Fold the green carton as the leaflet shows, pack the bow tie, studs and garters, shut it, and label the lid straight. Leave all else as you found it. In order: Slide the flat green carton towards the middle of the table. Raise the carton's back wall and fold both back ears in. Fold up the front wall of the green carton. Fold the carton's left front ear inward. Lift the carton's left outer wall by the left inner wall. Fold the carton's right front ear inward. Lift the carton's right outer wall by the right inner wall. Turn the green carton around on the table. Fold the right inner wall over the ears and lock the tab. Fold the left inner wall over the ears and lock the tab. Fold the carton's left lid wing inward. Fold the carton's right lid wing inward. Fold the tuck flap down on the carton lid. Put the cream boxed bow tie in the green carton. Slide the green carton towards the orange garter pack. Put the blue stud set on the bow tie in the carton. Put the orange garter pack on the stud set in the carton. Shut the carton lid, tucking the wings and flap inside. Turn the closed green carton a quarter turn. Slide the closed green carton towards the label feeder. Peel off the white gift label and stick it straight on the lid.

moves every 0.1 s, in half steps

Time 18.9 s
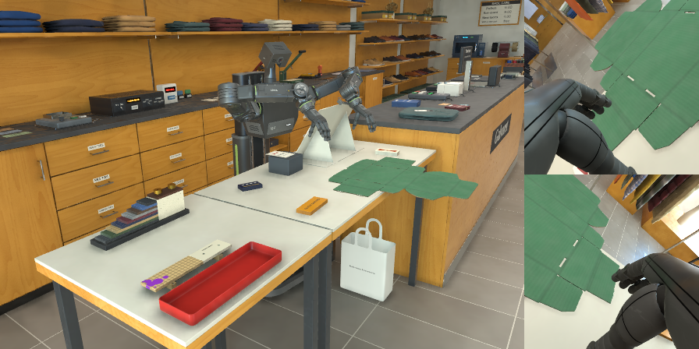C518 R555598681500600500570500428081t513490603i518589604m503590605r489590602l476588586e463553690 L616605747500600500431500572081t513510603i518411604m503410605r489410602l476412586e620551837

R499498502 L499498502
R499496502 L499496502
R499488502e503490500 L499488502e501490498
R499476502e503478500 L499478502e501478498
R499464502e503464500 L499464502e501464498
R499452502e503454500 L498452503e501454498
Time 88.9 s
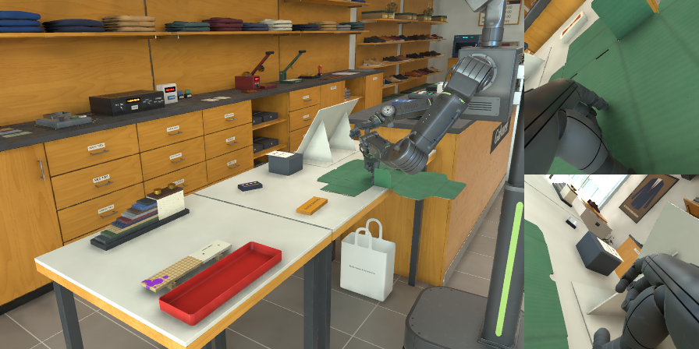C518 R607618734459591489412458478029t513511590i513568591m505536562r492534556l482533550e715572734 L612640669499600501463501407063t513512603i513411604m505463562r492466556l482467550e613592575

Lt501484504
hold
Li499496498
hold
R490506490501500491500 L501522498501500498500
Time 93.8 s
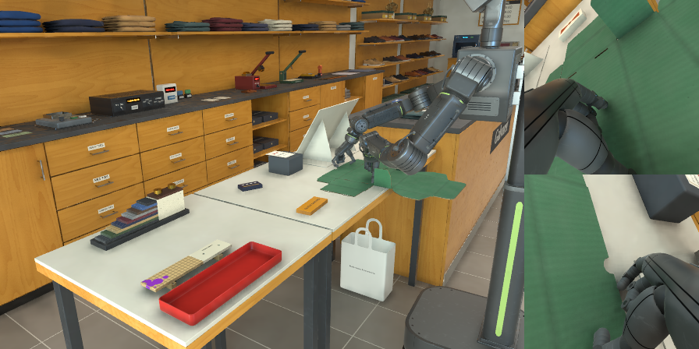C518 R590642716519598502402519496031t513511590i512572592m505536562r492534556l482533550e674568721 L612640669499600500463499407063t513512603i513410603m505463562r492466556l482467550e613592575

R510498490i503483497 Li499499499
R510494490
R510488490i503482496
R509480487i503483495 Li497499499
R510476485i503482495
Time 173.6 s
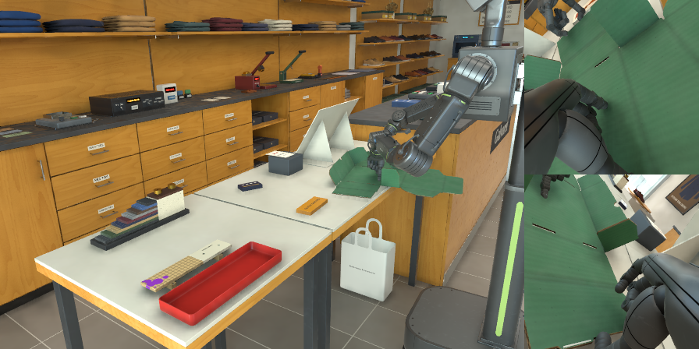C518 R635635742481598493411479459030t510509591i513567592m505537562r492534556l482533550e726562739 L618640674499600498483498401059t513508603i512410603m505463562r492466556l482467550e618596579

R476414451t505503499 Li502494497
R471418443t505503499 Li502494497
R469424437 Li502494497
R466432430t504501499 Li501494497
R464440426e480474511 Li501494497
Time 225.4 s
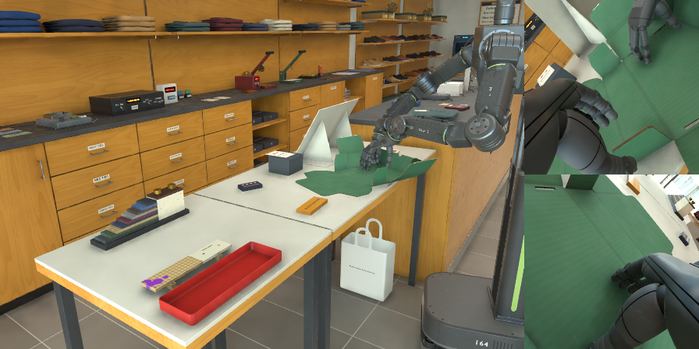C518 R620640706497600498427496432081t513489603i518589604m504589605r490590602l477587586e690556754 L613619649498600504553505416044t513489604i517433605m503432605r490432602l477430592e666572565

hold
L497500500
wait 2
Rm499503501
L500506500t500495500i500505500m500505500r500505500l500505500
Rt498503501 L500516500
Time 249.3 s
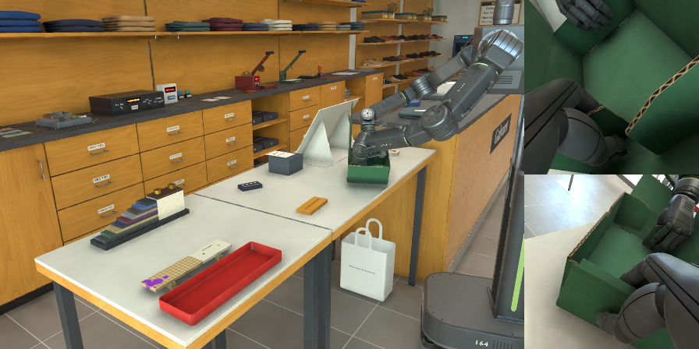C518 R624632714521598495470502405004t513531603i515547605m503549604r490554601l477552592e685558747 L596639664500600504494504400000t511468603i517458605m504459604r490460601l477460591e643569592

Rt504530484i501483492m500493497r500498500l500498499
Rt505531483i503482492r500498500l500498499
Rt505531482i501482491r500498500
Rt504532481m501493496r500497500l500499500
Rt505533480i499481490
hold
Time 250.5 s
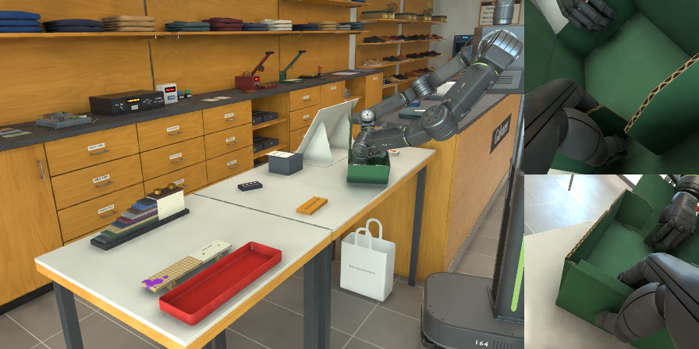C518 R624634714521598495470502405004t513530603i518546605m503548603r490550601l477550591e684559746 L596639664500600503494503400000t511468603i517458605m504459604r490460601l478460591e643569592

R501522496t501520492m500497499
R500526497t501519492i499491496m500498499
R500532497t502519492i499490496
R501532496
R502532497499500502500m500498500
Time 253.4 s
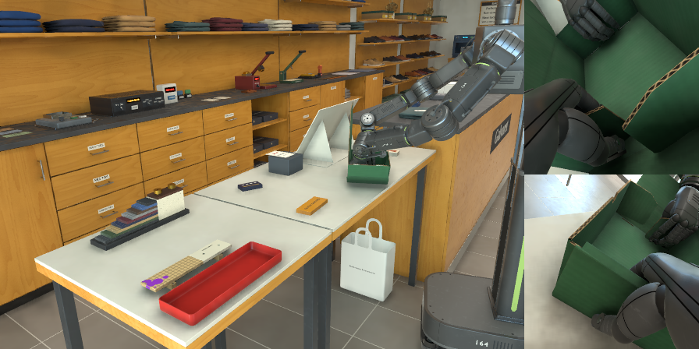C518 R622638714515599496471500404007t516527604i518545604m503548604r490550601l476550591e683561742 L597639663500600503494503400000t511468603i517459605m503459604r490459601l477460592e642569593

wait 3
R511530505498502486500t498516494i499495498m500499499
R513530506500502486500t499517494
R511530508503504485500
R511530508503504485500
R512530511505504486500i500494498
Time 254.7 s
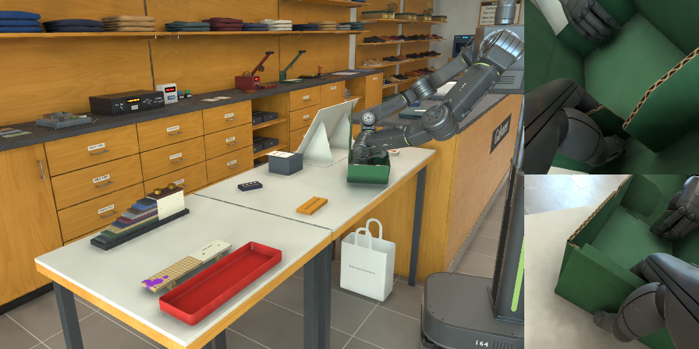C518 R622638714517599503470508405005t516530603i518547605m503549604r490551601l475551591e683560744 L597639663500600504494504400000t511468603i517459605m503459604r490459601l477460592e642569593

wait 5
R512532511t498512496i499493497
R512534511t498510497m500499500
R512536511t498509497i500494498r499500500
Rt498508497
Ri500495498
Ri499495498 Lt508461473m502513491l499501500
R514536512t498507498
Rr501500500
hold
hold
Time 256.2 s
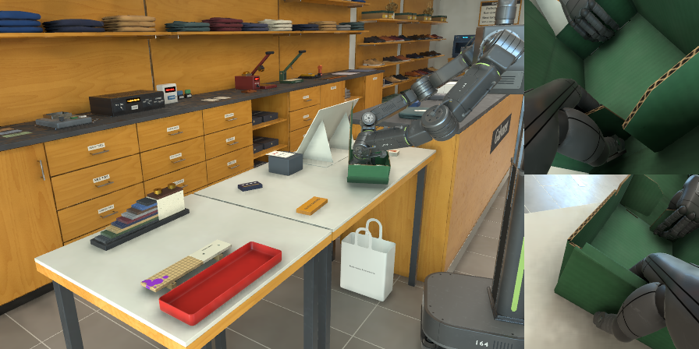C518 R622639714516599503470508405006t516530604i518548605m503550604r490551601l475551591e683560744 L597639663500600504494504400000t511468603i517459605m503459604r490459601l476460592e642569593

Ri500495499
Rm500499500
Lm501512492l501502499
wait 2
Rt499517493i499490496m501496499r500499500
R514534512502502484500t502530483i499482491m501492496r500497499l502499500
R512532514t504537476i499478488m501490495r500496499
R512532514504502483500i499478488r500496499
Rt504537475i500477488m500489495l502498500
hold
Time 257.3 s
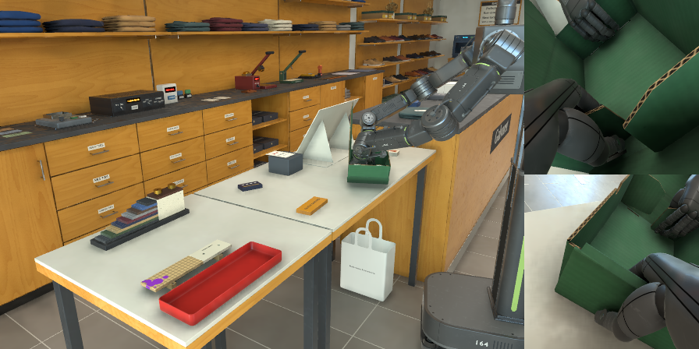C518 R622639715516599505470510405004t515532603i517547605m504549604r490551602l476551592e683560744 L597639663500600504494504400000t511468603i517459605m504459604r490459601l477460592e642569593

Rr500495498
hold
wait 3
R514532512499502484500
R515532513
hold
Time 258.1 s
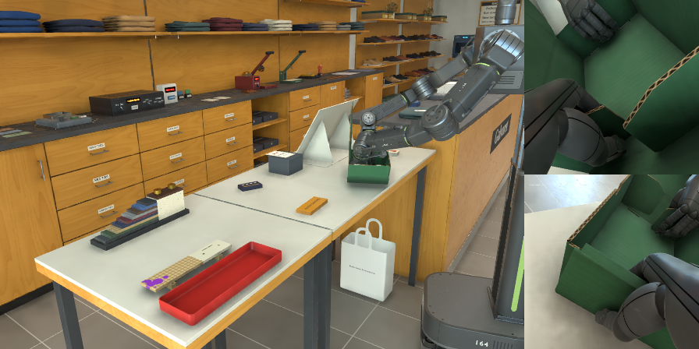C518 R622639715517598505470510405004t515532603i517547605m503549604r489550601l475551592e683560744 L597639663500600504494504400000t511468603i517459605m504459604r490459601l477460592e642569593

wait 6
R512528511499502487500
R510524510
R509520509500502490500
R507516507501500491500
R504512505500500493500
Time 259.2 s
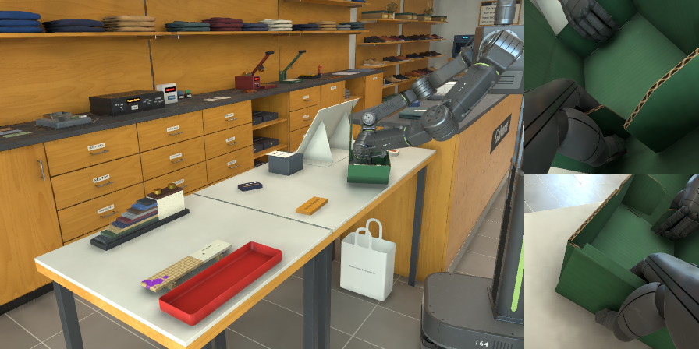C518 R622639715516599505471510405004t515532603i517548605m503549604r489550601l476551592e684560744 L597639663500600504494504400000t511468603i517458605m504459604r490459601l477460592e642569593

R502508504500500493500
R499504502501500496500
R497502500
R497500500
hold
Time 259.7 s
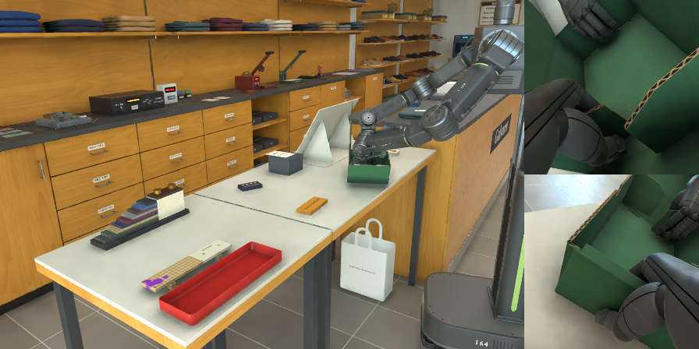C518 R622638715516599505471510405004t515532603i517547605m503549604r489550601l476550592e683560744 L597639664500600504494504400000t511468603i517458605m504459604r490460601l477461592e643569592

hold
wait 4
R502506501
R503510502501502496500
R505514503500502493500
R508518506
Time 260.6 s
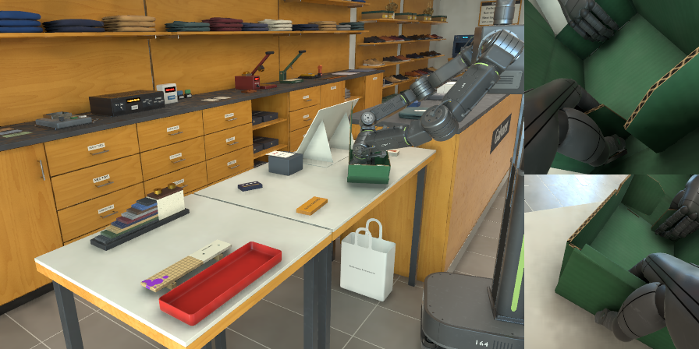C518 R622638715517598505471510405004t515532603i517547605m503549604r489550601l476550592e683560744 L597639664500600503494503400000t511468603i517458605m504459604r490460601l477461592e643569592

R509522509500504490500
R510526510501504488500
R512530511499504487500
R512534514500504486500
hold
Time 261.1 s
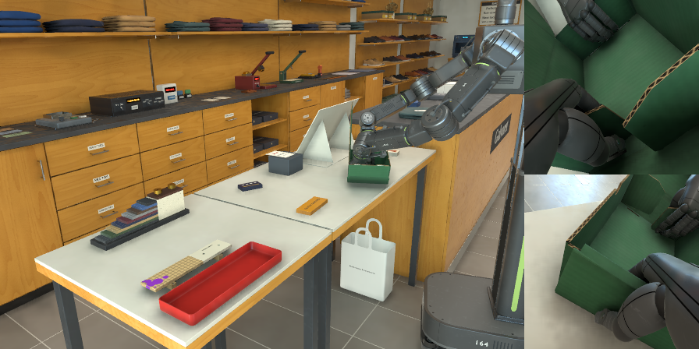C518 R622639715517598505471510405004t515532603i517547605m503549604r489550601l476550592e682560743 L597639663500600504494504400000t511468603i517458605m504459604r490459601l477460592e642569593

hold
hold
R512534514
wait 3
Rt503531481i499480490m501491496r501497499
Rt502525487i500484493m501494497r501498500
Rt501519492i500488495m501496498r500499500
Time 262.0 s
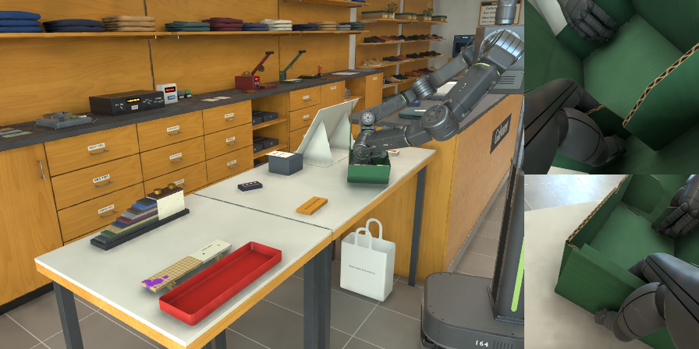C518 R622639715517598506471511405004t515531603i520547605m504549604r490551602l476550592e682560743 L597639663500600504494504400000t511468603i517458605m504459604r490459601l477460592e642569593

R514536512t500515494i498490496r500499500 Lt508461474l502502499
R517540514t499513495i497492497m500497499
R520546514t499511496i498493497m500498499l501499500
R518548515t499510497i499493498m500498500
R497504505500500500500t499509497 L497504505
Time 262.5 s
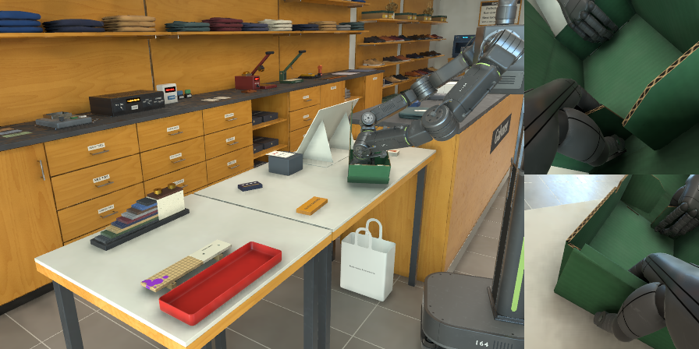C518 R622639715516599506470511405006t515530604i517547605m504549604r490551602l476550592e683560743 L597639663500600504494504400000t511468603i517458605m504459604r490459601l477460592e642569593

hold
hold
L499504502500500500500
Ll500501500
Ri500494498 L501500498
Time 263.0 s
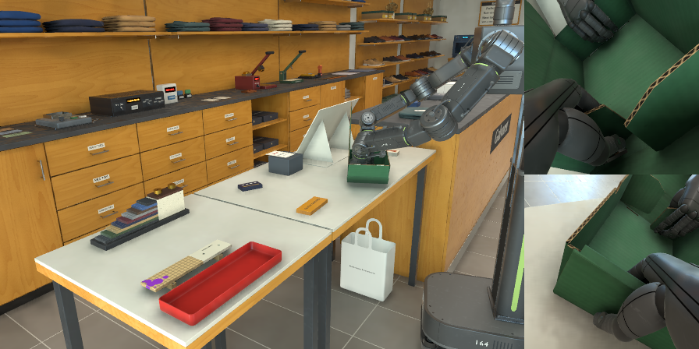C518 R621639715515599506470510405006t515529604i517547605m504549605r490550602l477550592e684560744 L596639664500600504493504400000t511468603i517458605m504459604r490460601l478460592e642569593

Rm500499499l500499500
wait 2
R505510503 Lt506465479i498522488m501511493r500503499
R505514503 Lt502484494i499510496m500505498r500501499l500501500
R507518505t499509497i500495498l501498499 Lt500501500i500499500m500499500r500499500l500499500
R508520506t499508497 L500500500t500501500i500499500l500498500
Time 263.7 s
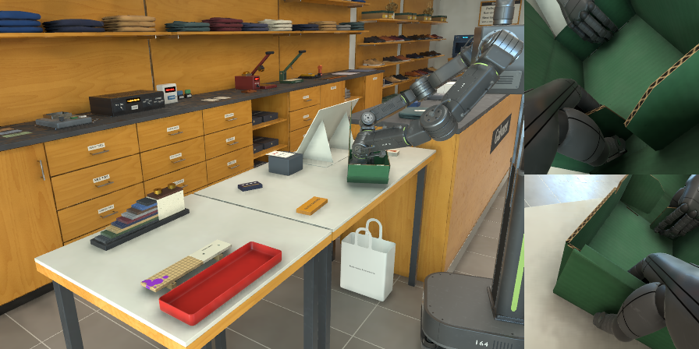C518 R621639715515599506470510405006t515529604i518547605m504549604r490550602l476550592e684560744 L596639664500600503493503400000t511469604i517458605m503458604r490459602l477460592e642569592

R508520506i500496498 L500498500t500501499i501497500m501498499r500498500
Rt498508498l501499500 L499496502t501500499i500494501m500498499r500498500
Lt501502499i500493500m500495500r500495500l500496500
L499496502t501508500i500486499m500489501r500487500l499485500
L501492496t501514501i500482499m500485502r500484500l499482500
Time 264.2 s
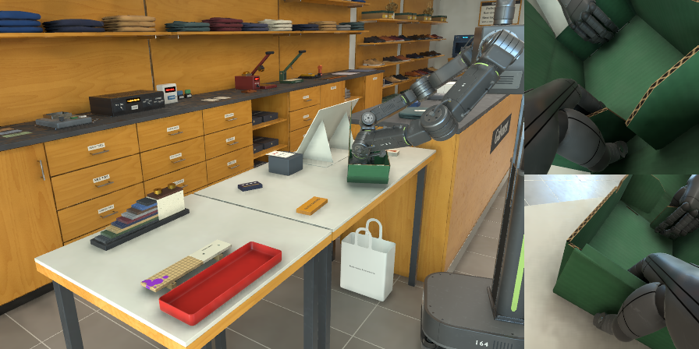C518 R621639715514599506470510405006t515529604i518547605m504549604r490550602l477549592e684560744 L596638663500600503493503400005t512472603i517455606m504455603r490455601l478457592e642569592

L501486491500502500500t501516501i500480500m500482502r500482501l499481500
L502480487t501510501m500486501r500486501l500484499
L503480485497504500500t500507500l501487499
L504480483t500504500l500494499
L507482483498504499500t500501500i501500500
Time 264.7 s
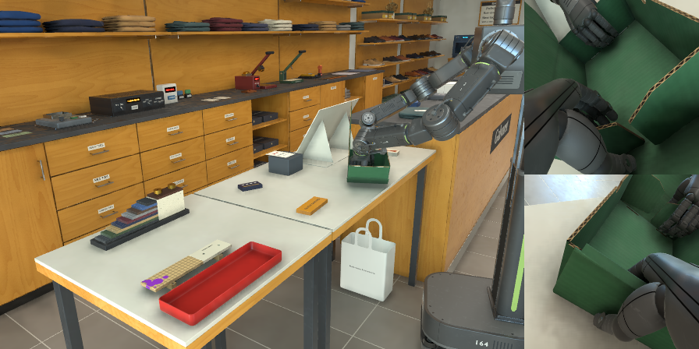C518 R621639715514599506470510405006t515529604i518547605m504549604r490550602l477549592e684560744 L597635661500600503492503400042t513488604i517433606m504434605r490433603l477430592e642568588

L512486484498504499500
L516490484500506500500l500501500
L520494485500506500500
L525496486
L531498487
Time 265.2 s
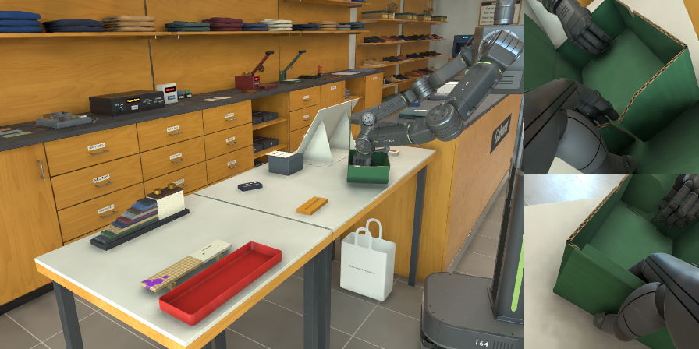C518 R621639715514599506470510405006t515529604i518547605m504549604r490550602l477549592e684560744 L600633657500600503489503401042t513488604i518433606m504434605r490433603l477431591e643567583

L534500490
L537500492
L536500494
L528500495
hold
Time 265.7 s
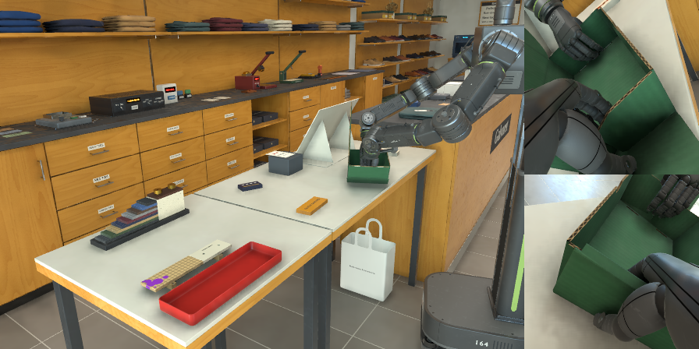C518 R621639715514599506470510405006t515529604i518547605m504549604r490550602l477549592e684560744 L606633655500600503488503401042t513488604i518433606m504434605r490433603l477431591e646567578

hold
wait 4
L500502503
L499502504
hold
hold
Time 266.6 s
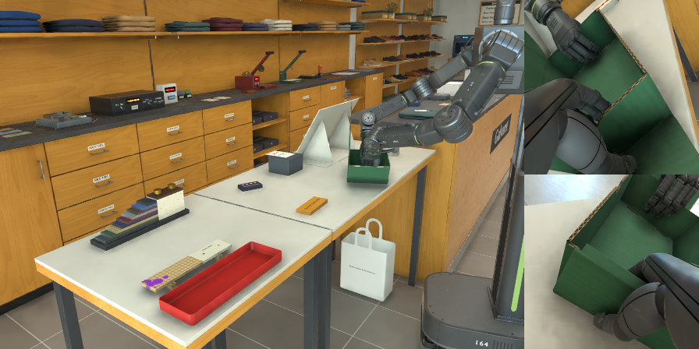C518 R621639715514599506470510405006t515529604i518547605m504549604r490550602l477549592e684560744 L607633655500600503488503401042t513488604i518433606m504434605r490433603l477431591e647567578

hold
Lt500497500i500503500m500503500r500503500l500504500
Lt500495500i500505500m500505500r500505500l500506500
Lt500495500i500505500m500505500r500505500l500506500
Lt500495500i500506500m500505500r500506500l500506500
Lt500496500i500506500m500505500r500506500l500506500
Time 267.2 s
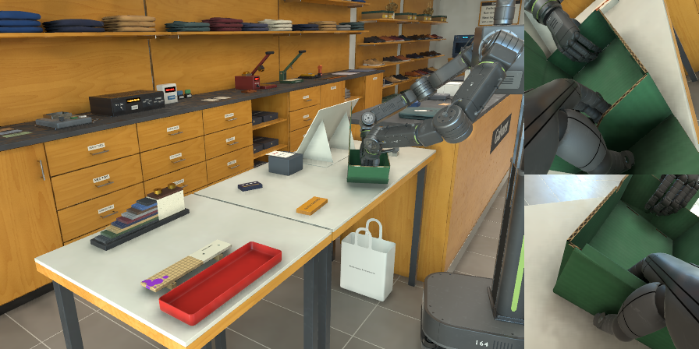C518 R621639715514599506470510405006t515529604i518547605m504549604r490550602l477549592e684560744 L607633655500600503488503401032t513484605i518439606m504439605r490438603l477438591e647568578

Lt500496500i500506500m500505500r500506500l500505500
Lt500496500i500506500m500505500r500506500l500505500
Lt500496500i500506500m500505500r500506500l500505500
Lt500495500i500506500m500505500r500506500l500505500
Lt500495500i500506500m500505500r500506499l500500501
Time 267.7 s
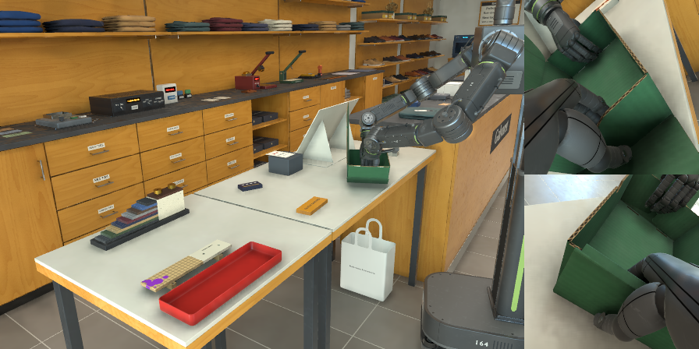C518 R621639715514599506470510405006t514529604i518547605m504549604r490550602l477549592e684560744 L607633655500600503488503401017t513477605i518449606m504447605r490448603l477446591e647568578

Lt500495500i500506500m500505500r500500499l500498500
Lt500495500i500506500m500505500
Lt500495500i500507500m500506500
Lt500495500m500506500
Lt500495500m500506500
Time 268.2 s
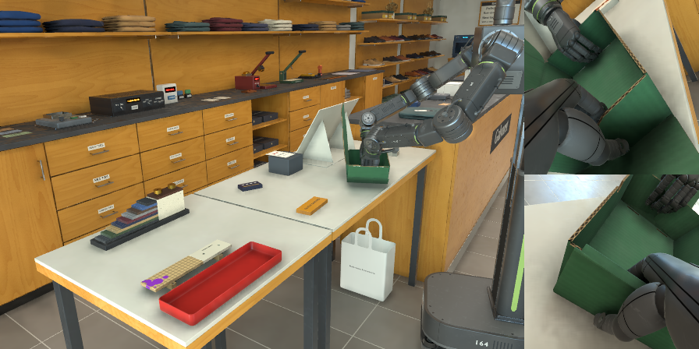C518 R621639715514599506470510405006t514529604i518547605m504549604r490550602l477549592e684560744 L607633655500600503488503401002t513471605i518457606m504455606r490448602l477444591e647567578

Lt500499499m500501499r500499500
Lt501484494i498510496m500503498r500501500
Lt504470484i498518491m500507495r500503499l500501500
Lt506461475i497524486m500510494r500505499l500502500
Lt506464476m501510494
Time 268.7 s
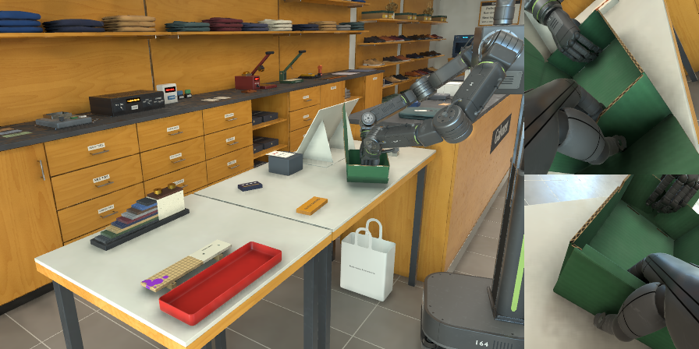C518 R621639715514599506470510405006t514529604i518547605m504549604r490550602l477549592e684560744 L607633655500600503488503401000t513467603i517457606m501457604r490451601l477445591e647568578

Li498525486m502511494r500503499l500502500
Lr501503499
Ll500502500
L502500504t505465477i497526485
L503500507
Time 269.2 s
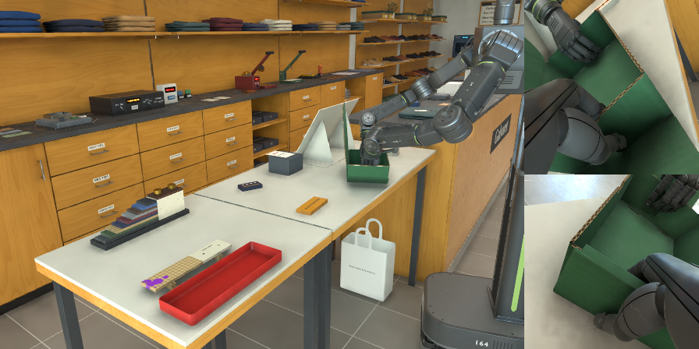C518 R621639715514599506470510405006t514529604i518547605m504549604r490550602l477549592e684560744 L607633655500600503488503401000t513466603i518457606m503457605r490454600l477447591e647568578

hold
L501500508
L503500510
L503500510
Lm501512492r500501500l500501500
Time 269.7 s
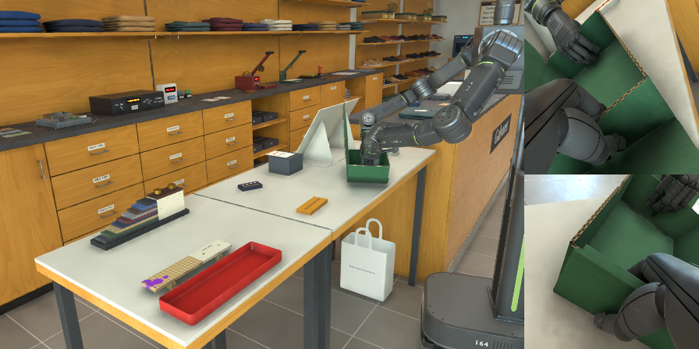C518 R621639715514599506470510405006t514529604i518547605m504549604r490550602l477549592e684560744 L607633657500600503488503401000t512466603i518457606m503456605r490454600l477448591e647568579

hold
hold
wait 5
L502504501t506466478m499513493r500501500l500501500
L502508501
L500512503
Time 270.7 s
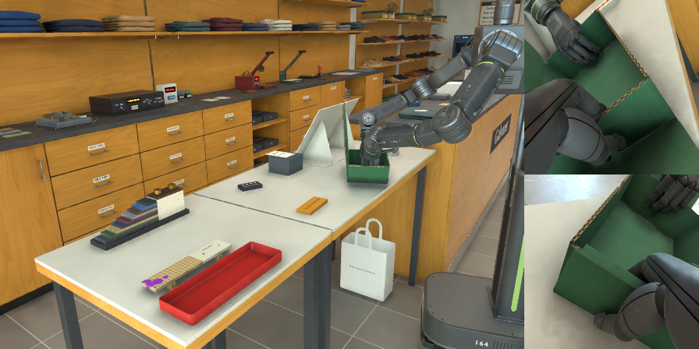C518 R621639715514599506471510405006t514529604i518547605m504549604r490550602l477549592e684560744 L607633657500600503488503401000t512466603i518457606m504456605r490455600l477449591e647568579

L500514503
L502516504
L503516502
L503518502
L504518501
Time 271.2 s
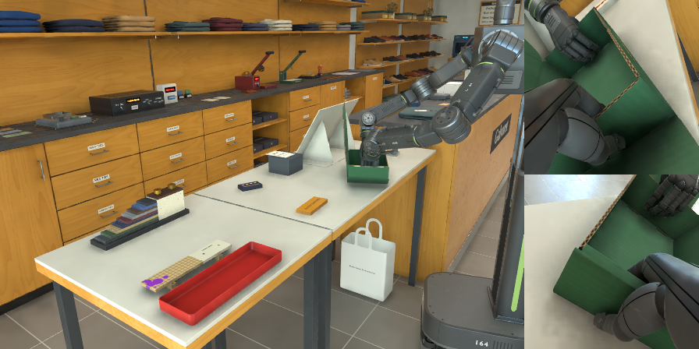C518 R621639715514599506471510405006t514529604i518547605m504549604r490550602l476549592e684560744 L607635657500600503488503401000t512466603i518458606m503456605r490456600l477449591e647569580

L504518501
R508518506 L504518501
Lt507464476i497524487m501511494r500501500l500501500
hold
hold
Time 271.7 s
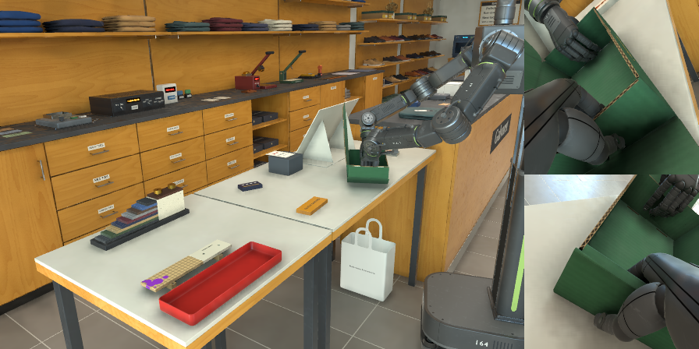C518 R621639715514599506471510405006t514529604i518547605m504549604r490550602l476549592e683560743 L607635658500600503488503401000t511466603i518458605m502456605r490456600l478450591e647569580

hold
L503514500t505471484i498518491m503509495l500501500
L503510500t502489496i499506498m501503499l500501500
L503508500t500501500i500499500m499500500r500499500l500499500
L503504500t500502500i500499500m498499500r500498500l500498500
Lt500502500i500498501m499498500r500497500l500497500
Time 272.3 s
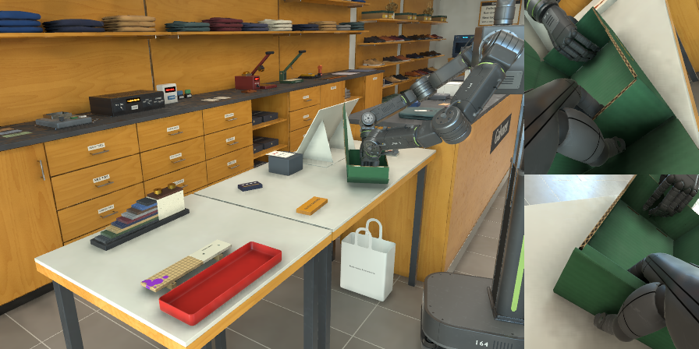C518 R621639715514599506471510405006t514529604i518547605m504549604r490550602l476549592e683560744 L607636657500600503488503401000t510469604i518457606m501455605r490456600l478450591e647569580

Lt501501500i500497501m500497500r500496500l500496500
Lt501504500i500490501m500494500r500494501l500494500
L502494501t502511501i500486500m500490500r500487502l499489500
L500470503500500503500t501516501i500484499m501486500r500483502l499485500
L502440504501500506500t501518501i500483499m501487500r500480502l499482500
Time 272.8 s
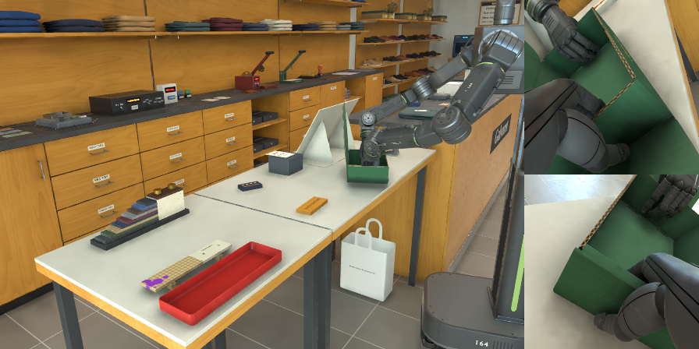C518 R621639715514599506471510405006t514529604i518547605m504549604r490550602l476549592e684560744 L608635657500600503488503401021t512478604i517445607m501444605r490444602l477438592e647569580

L502416504500498507500t500519500i500482498m501487500r500480500l500485499
L502408501501496506500t500514500i500485499m501486500r500485500l501490499
L496408495500488503500t500508500m501488500l501496499
L491414489503478500500r500498500l500499500
L485418482502466497500
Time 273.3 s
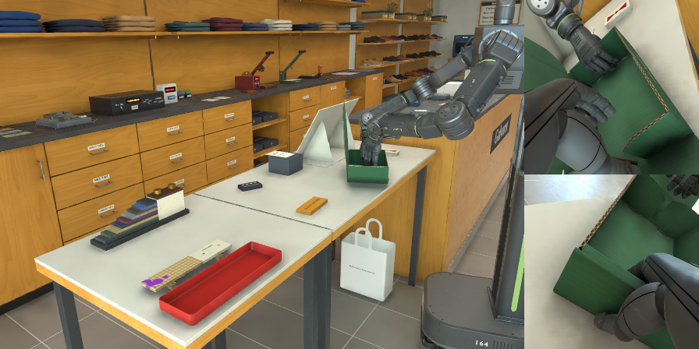C518 R621639715514599506471510405006t514529604i518547605m504549604r490550602l476549592e684560744 L607618657496600503494503400060t512497605i518425605m503425605r490423602l477422591e646563572

L481426472503458495500
L482438456507454493500
L483454437510454492500
L490480407515456493500
L494500383519458494500
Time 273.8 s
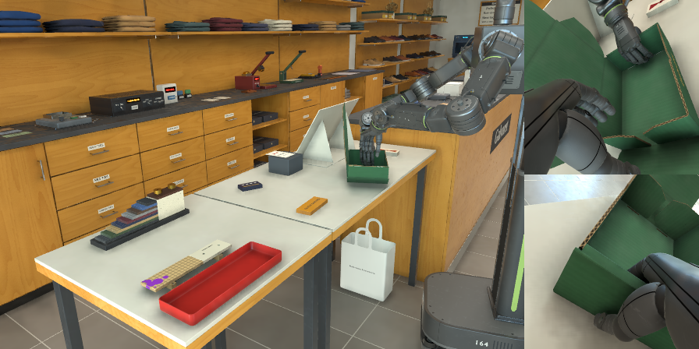C518 R621639715514599506471510405006t514529604i518547605m504549604r490550602l476549592e684560744 L604606647499600508523508403060t512497605i518424605m503424605r490424602l477423591e650557560

L498516364521460495500
L500524358521460495500e559418405
L499530362521462495500
L499538377521466495500
L496558409520476497500
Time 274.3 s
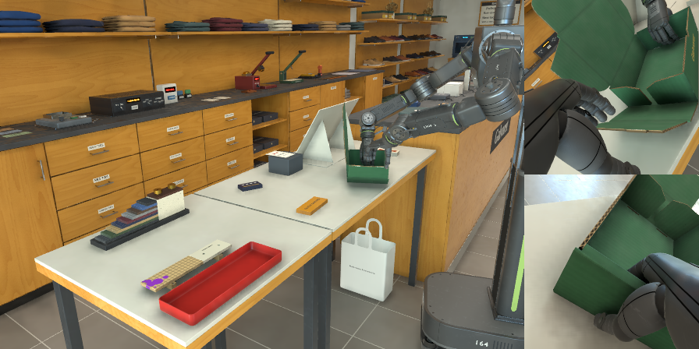C518 R621639715514599506470510405006t514529604i518547605m504549604r490550602l476549592e684560744 L604610620499597523548521415060t512497605i518424605m503424605r490424602l477423591e661543542

L496578443520486497500
L499588477517494497500
L502582501517502497500
L505546531513510499500
L507508556509518501500
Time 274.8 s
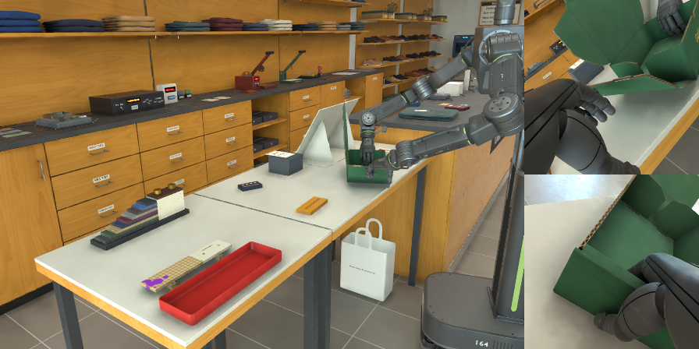C518 R621639715514599506470510405006t514529604i518547605m504549604r490550602l476549592e684560744 L603625615500594535552529420060t512497605i518424605m503424605r490424602l477423591e669557547

L509476575507524505500
L509462585505528506500
L509458587505530506500
L511458588508532506500e465512529
L509466582513534506500
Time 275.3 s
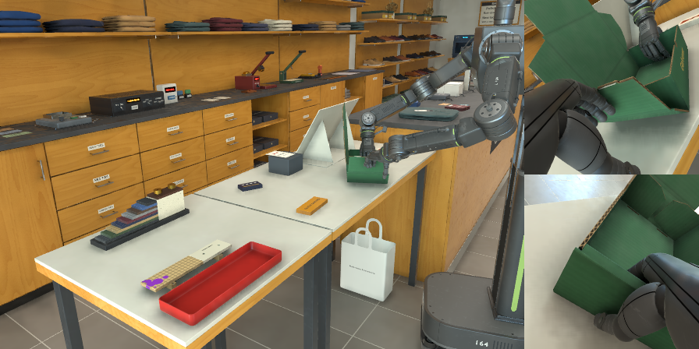C518 R621639715514599506470510405006t514529604i518547605m504549604r490550602l476549592e684560744 L605619630503592538536535413060t512497605i517424605m503424605r490424602l477423591e664560552

L506474578519538508500
L504482574523540509500
L503486573526540511500
L501494572529536511500
L503504568530532509500
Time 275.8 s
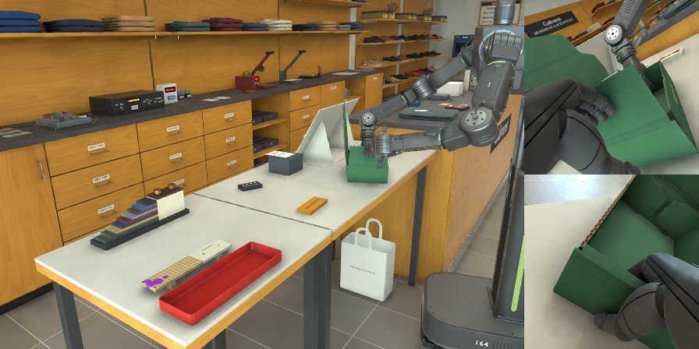C518 R621639715514599506470510405006t514529604i518547605m504549604r490550602l476549592e684560744 L606615643509587548513547413060t512497605i517425605m503424605r490424602l477423591e659568563

L504512567529526508500
L507516563525520506500
L509522557517512504500
L510524551505506503500i501499500
L510528541488502504500i501498500
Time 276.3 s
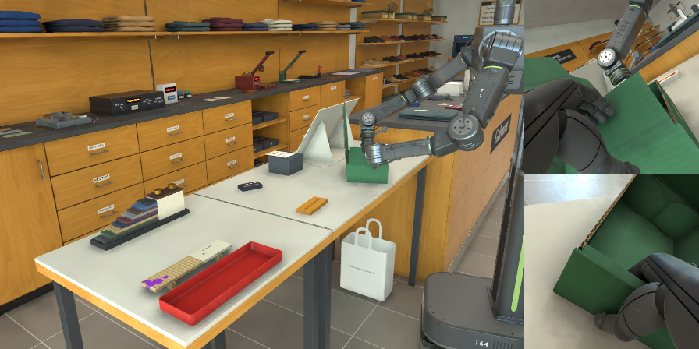C518 R621639715514599506470510405006t514529604i518547605m504549604r490550602l476549592e684560744 L607618656513578561497562422060t512497605i517425605m503425605r490424602l477423591e657575577

L507526535471500506500m500499500
L506524526460502508500i499500500
L507524522454502509500e466474489
L509522519451504510500m500498501
L508522516450506509500
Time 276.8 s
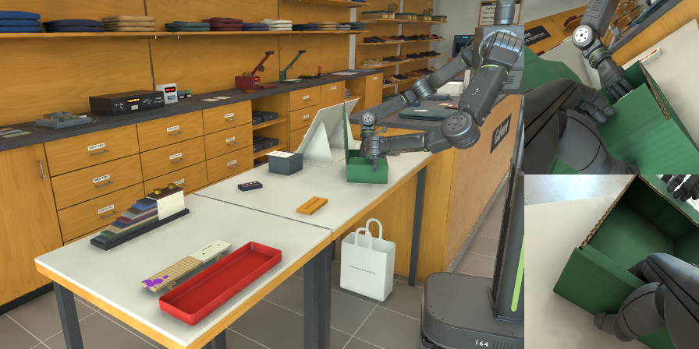C518 R621639715514599506471510405006t514529604i518547605m504549604r490550602l476549592e684560744 L608624661510591541493542409060t512497605i517424605m503424605r490424602l477423591e653572577

L510522514449510506500
L509522511449510506500
L509522511449512506500m501501500
L510520510452510505500
L507516507465508505500m501502500
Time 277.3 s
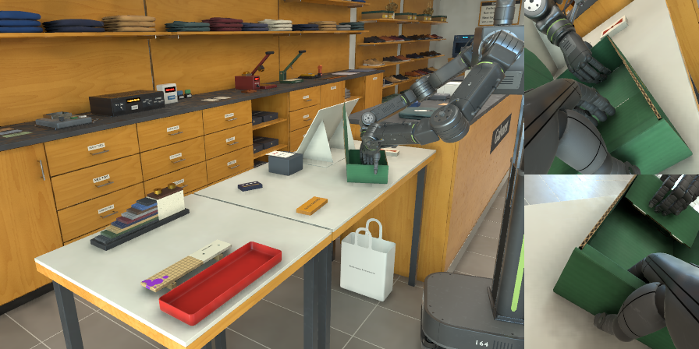C518 R621639715514599506471510405006t514529604i518547605m504549604r490550602l476549592e684560744 L610628662508599508485509401061t512497605i517424605m504423605r490424602l477423591e644567581

hold
Lm500502500
Lm500502500
L502502501498500499500
Lm500503500
hold
